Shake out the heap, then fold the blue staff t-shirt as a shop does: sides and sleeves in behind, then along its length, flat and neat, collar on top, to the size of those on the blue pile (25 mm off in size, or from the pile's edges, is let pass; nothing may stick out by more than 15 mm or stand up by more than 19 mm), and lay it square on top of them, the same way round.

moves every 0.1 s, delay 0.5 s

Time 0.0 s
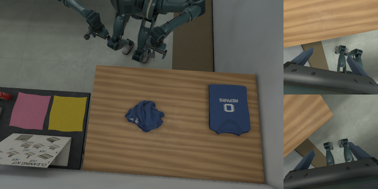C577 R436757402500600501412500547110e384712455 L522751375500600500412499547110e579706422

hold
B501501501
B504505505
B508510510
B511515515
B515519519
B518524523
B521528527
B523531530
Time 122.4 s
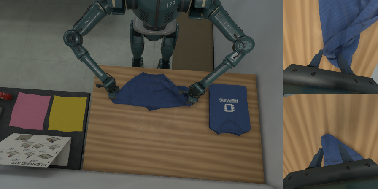C577 R454792319500600493493507599050e409707375 L580788309498600493525507596050e628696358

R516506519501489501500 L483505524501515499500
R515508520501489500500 L482507525501515499500e491500493
R514509518501489500500 L482509525501514500500e490503493
R511508515501491500500 L484508521501512500500
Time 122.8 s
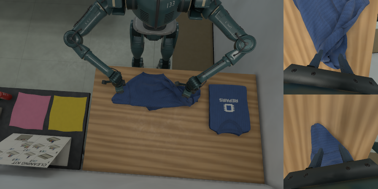C577 R464791329501600496475504597050e410707374 L574786319498600497547504588050e629695358

R508507511501494500500 L489507516501509500500
R504503505501497500500 L494504509
R501501501
R500500500
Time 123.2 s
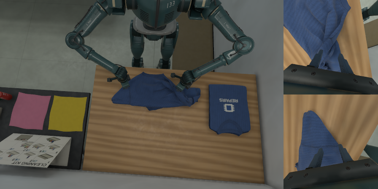C577 R470793337500600498461502592050e411708373 L568788328499600499564502577050e626695356

hold
hold
hold
L500500499
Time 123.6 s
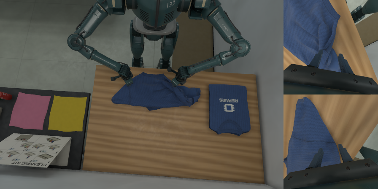C577 R475796343501600500450501587050e413710372 L562791337499600500576501566050e624697354

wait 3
R500503501500501500494 L497503500500501499492
R501507502500502501500 L493507500
R501513503500503501500 L490512500500502500500
R501516504500504500500 L490515500500502500500
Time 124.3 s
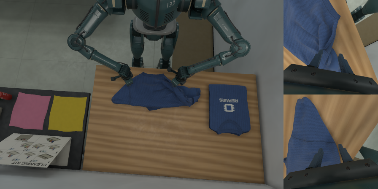C577 R475796343501600500450500587050e413710372 L562791337499600500575501566050e624697354

R501517503500503500500 L493517500500502500500
R500518502500502500500 L497518500500502500500
R500519500 L499519500
R500519500 L500519500
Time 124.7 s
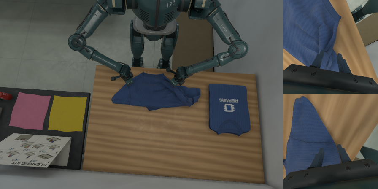C577 R475797343500600500452500587044e413711372 L560792337500600500576500565042e622698353

R500516500 L500516500
R500512500 L500512501
hold
L500502500
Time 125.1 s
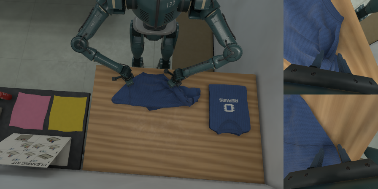C577 R475806344500600500456500590044e415715372 L557801336500600500578500562042e617703351

R499505500
hold
hold
hold
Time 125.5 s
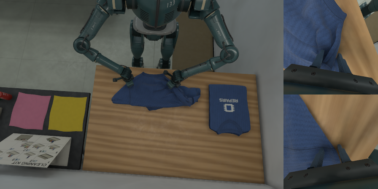C577 R475811344500600499456501590043e417718372 L557807337500600500578500562042e615707351

hold
R499505501501500501460 L500500499500500500460
R499505501501500501460 L500500499500500500460
R499505501501501501460 L499500499500500500460
R498505503501501501490 L500500500500500499490
R498505504502500501490 L500500500500500499490
R498505503502500501490 L500501500500500500490
R498505503502500501490 L500501500500500500491
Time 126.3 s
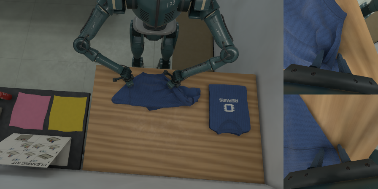C577 R475811344500600499456501590043e417718373 L557807337500600500578500562042e615707351

R498505503501500501493 L500500500500500500495
R498505503501500500494 L499500500500500500495
hold
hold
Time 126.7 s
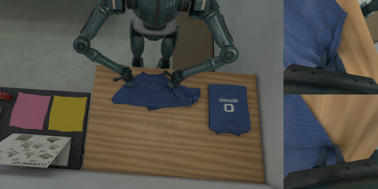C577 R476811344500600498456502590022e417718372 L557807337501600500578500562019e615707351

hold
L500500500501500500490
hold
L500500499500500500500
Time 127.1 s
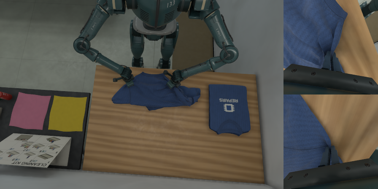C577 R476811344500600498456502590006e417718373 L557807337501600499578500562004e615707351

hold
hold
hold
hold
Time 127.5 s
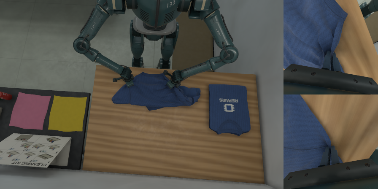C577 R476811344501600498456502590006e417718373 L557807337500600500578500562004e615707351

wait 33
R498495503 L500491499499499500500e503491499
R497484503500501500500e494488499 L501480499499497501500
R498469499498502500495e489481501 L502467499499495502500
R498459499498502499500 L503459499499494502500
R498455499498502499500 L502456499498493502500
R498455498497502499500 L502456499497494502500
R499455497494501498500 L501457497495495504500
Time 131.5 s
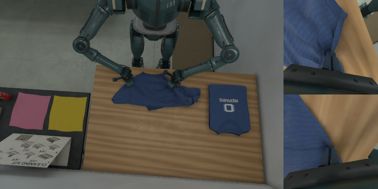C577 R475809344500600499456501590004e416718373 L557804336500600499577501563004e616706351

R499456496492501496500 L501458496494496505500
R499455493491501496500 L501458494492496506500
R499456491491501496500 L500458492492496506500e517481516
R499456490491501496500 L500459490492496506500e515482515
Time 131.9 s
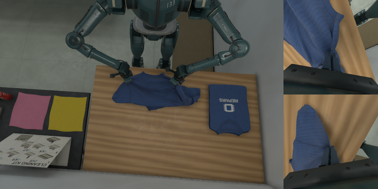C577 R474791344502600495459505591003e411709374 L558786336497600496571505570004e623697354

R499455489491502496500 L499459489492496506500e514485515
R499455488490502496500 L500460489492496506500e512488515
R499456487490501496500e493482509 L500460489492496506500e512488515
R499455487491501496500 L500459488492496506500
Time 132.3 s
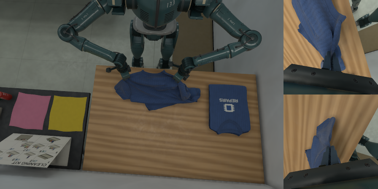C577 R474774342506599485461516591003e404701379 L558770335490599487566516573004e631689360

R500454487491501496500 L499459487492497506500
R499455487490501496500 L499459487492497506500
R499455487490501496500 L499459487492496507500
R499456487491501497500 L499458488492496507500
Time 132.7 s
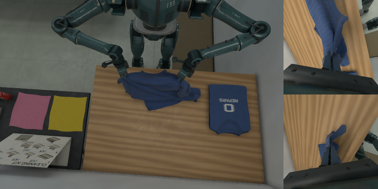C577 R473752336512594469465533587003e400694384 L558750330482595473559532574004e637682366

R500455487490502497500 L500457487491496506500
R500454487490502496500e498486505 L500457487491497506500e502489508
R499454488489501496500 L499456488490497506500e503490508
R499454488489501496500 L499456488489498506500e501491507
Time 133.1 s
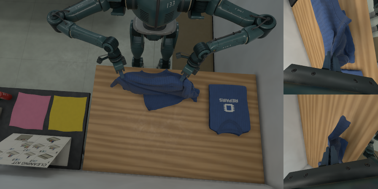C577 R473732330517588456468547582003e397687388 L558731324475589461551546572004e641678372

R499454488488501496500 L499456488489498505500
R499454488488501496500 L499455488489498505500
R499454488489501496500 L499455487489498506500
R500454488489501496500 L499455487489498506500
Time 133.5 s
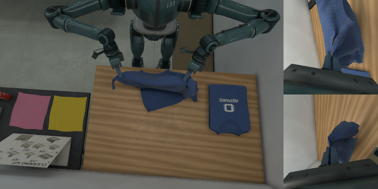C577 R473713325520580443473560575003e397682390 L558713319469580449543560568004e643674376

R499454487488501496500 L499454487489497506500
R499454488488501496500e503489499 L499454488489497506500e497489501
R499454488488501496500e503488498 L499454488489498505500e496489501
R499454488488501496500 L500453487489498505500e496490499
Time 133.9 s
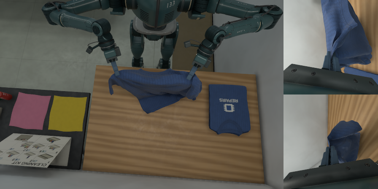C577 R472692319523568430478574564003e396678392 L557693314464568436535573558004e644671379

R499454488489501496500 L500453487489498506500e495491498
R499453488489501497500 L499453487489498506500e494490497
R499453488488501497500 L499453487489498506500e493490496
R500453488488501496500 L499452487489498505500e492489495
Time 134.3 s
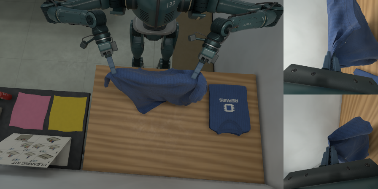C577 R472672314525554419483584551003e397674391 L556673308462554425526584547004e643667379

R499455488488501496500 L500454487489498505500e491489495
R499463490490501497500 L500462490491498505500
R499475493493501498500 L500473493494499504500
R500486497 L500485496496499502500
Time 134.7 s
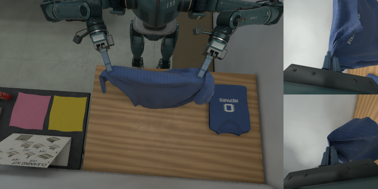C577 R471655309526540412488592538003e400669389 L556655303460540417519592535004e641662378

hold
hold
hold
hold
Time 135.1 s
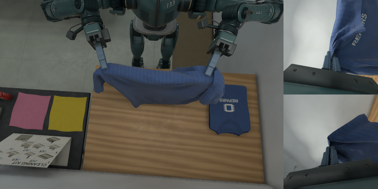C577 R471635303527523406493597522003e403665386 L556635298460523411510597521004e637658376

hold
hold
R500500500499500499500
hold
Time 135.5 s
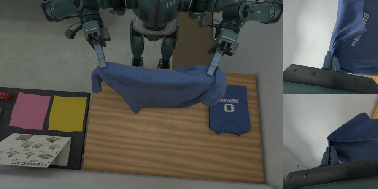C577 R471632303526521406494598520003e404664385 L556632297461521410509598519004e636657375

hold
hold
hold
hold
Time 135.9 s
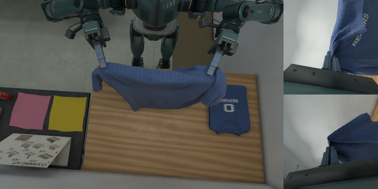C577 R471632303526521406494598520003e404664385 L556632297461521410509598519004e637657375

hold
hold
hold
hold
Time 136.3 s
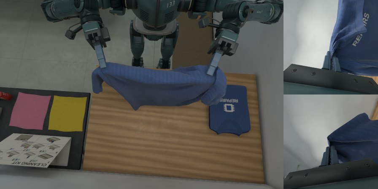C577 R471632303527520406494598520003e403664385 L556632297461521410509598519004e637657375

hold
hold
hold
hold
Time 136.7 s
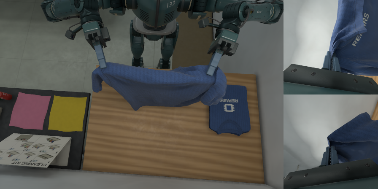C577 R471632303527520406494598520003e403664385 L556632297461521410509598519004e637657375

hold
hold
hold
hold
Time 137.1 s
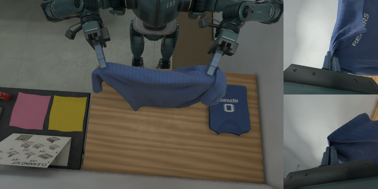C577 R471632303527520406494598520003e403664385 L556632297461521410509598519004e637657375

hold
hold
hold
hold
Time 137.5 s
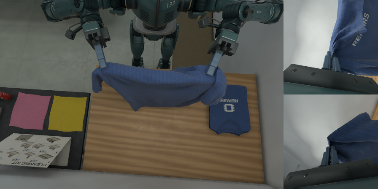C577 R471632303527520406494598520003e403664385 L556632297461521410509598519004e637657375

hold
hold
R497469490 L501469488
R495439479 L502439477
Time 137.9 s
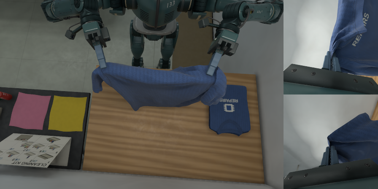C577 R471632303527520406494598520003e403664385 L556632297461521410509598519004e637657375

R495427474 L502427473e462465486
R496445480 L502445479
R498473492 L502472491
R498527480 L501527480
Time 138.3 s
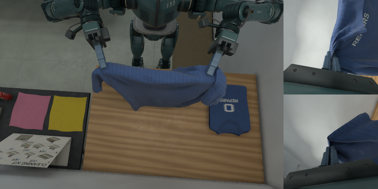C577 R471631302527521406494598520003e403664385 L556631296461521411509598519004e637657375

R496592447 L498593449e518542483
R497581468 L498582469e522535495
R503494545 L502494545e519497522
R505430589 L506428588e508471530
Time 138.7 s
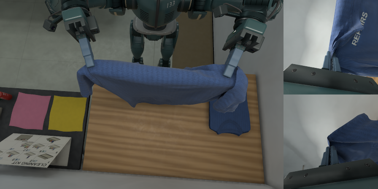C577 R469606293527521406494598520003e417651378 L556606287460522411509598519004e623645370

R504433566 L505432565
R499499488 L500499488
R495581416e494537483 L495582418e501532476
R496571436 L496571438
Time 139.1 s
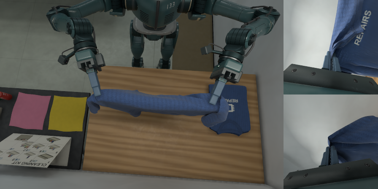C577 R468631281527521406495598520003e411664376 L556631275461522411509598520004e628656366

R502474526500500500500 L501473526
R503447560 L504446559
R500526510 L501526510e510512502
R497573462 L498573463e513528494
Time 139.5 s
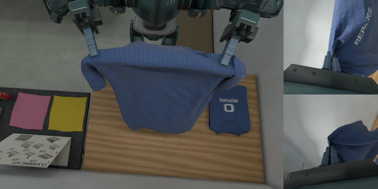C577 R469616297526520406494598519003e411655381 L557616291461520410509598518004e629649373

R499538475 L498538476
R501491515 L501491515
R501480529 L502479529
R500493510 L501494510
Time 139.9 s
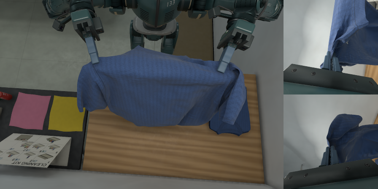C577 R470617302526519405494598518003e410657381 L557617296460519410509598517004e630651372

hold
hold
hold
hold
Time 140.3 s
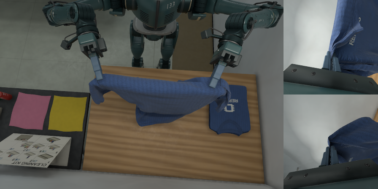C577 R469630296526520406494598519003e406664381 L557629290460520410509598518004e634657372

R500500501
L500501497
L500501497
hold
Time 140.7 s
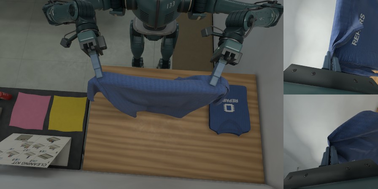C577 R469631294526521406494598521003e406664382 L557631288461521411509598519004e634657372

hold
hold
hold
hold
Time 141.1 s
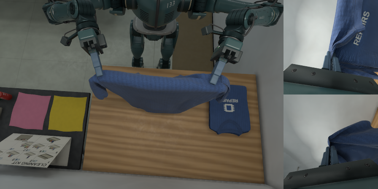C577 R469630295526521406494598520003e406664382 L557630289461521411509598519004e634656372

hold
hold
hold
hold
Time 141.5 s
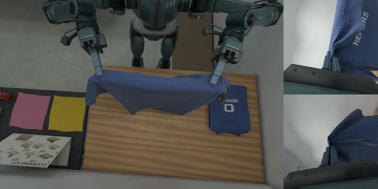C577 R469630296526521406494598520003e406664382 L557630289461521411509598519004e634657372

L500500500500500500500
hold
hold
hold
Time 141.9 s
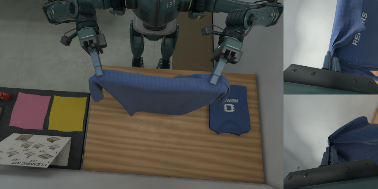C577 R469630296526521406494598520003e406664382 L557630289461521411509598519004e634657372

hold
hold
hold
hold
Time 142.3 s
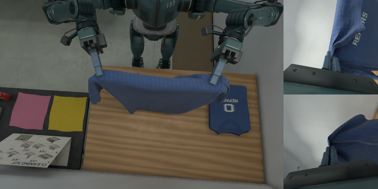C577 R469630296526521406494598520003e406664382 L557630289461521411509598519004e634657372

hold
hold
hold
hold
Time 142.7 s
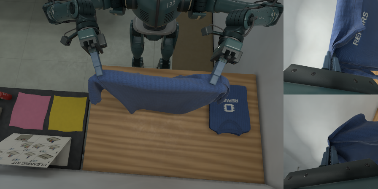C577 R469630296526521406494598520003e406664382 L557630289461521411509598519004e634657372

hold
hold
hold
hold
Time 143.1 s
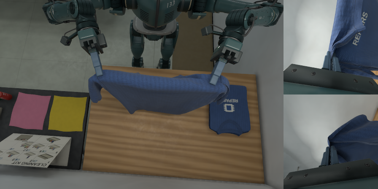C577 R469630296526521406494598520003e406664382 L557630289460521411509598519004e634657372

hold
hold
hold
hold
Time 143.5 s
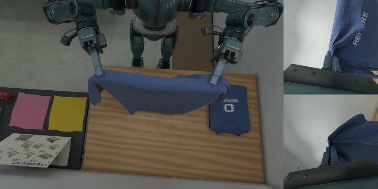C577 R469630296526521406494598520003e406664382 L557630289460521411509598519004e634657372

hold
hold
hold
hold
hold
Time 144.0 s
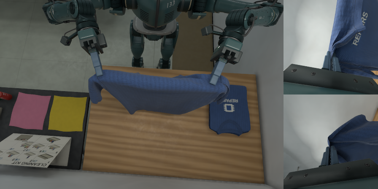C577 R469630296526521406494598520003e406664382 L557630289461521411509598519004e634657372

hold
hold
hold
hold
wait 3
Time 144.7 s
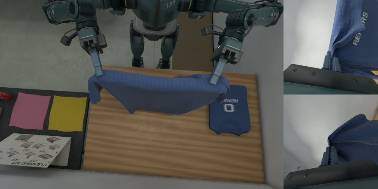C577 R469630296526521406494598520003e406664382 L557630289461521411509598519004e634657372

hold
hold
hold
hold
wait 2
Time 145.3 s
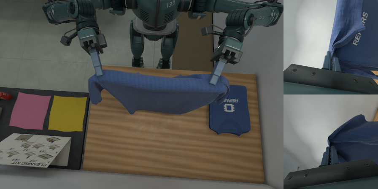C577 R469630296526521406494598520003e406664382 L557630289461521411509598519004e634657372

hold
B500500503
B502502510
B503504515
B502503511
L502500500 B500501505
hold
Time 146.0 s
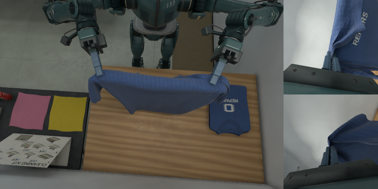C577 R469630296526521406494598520003e406664382 L557630289461521411509598519004e634657372

B500500502
B501501505
B502502507
B502502508
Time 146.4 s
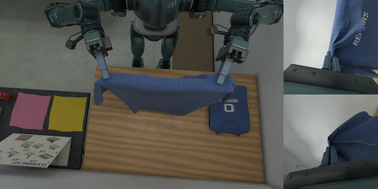C577 R475630293529521407493598520003e409664377 L563630289463521409508598519004e637657375

B502502509
B501502510
B502503512
B502503513
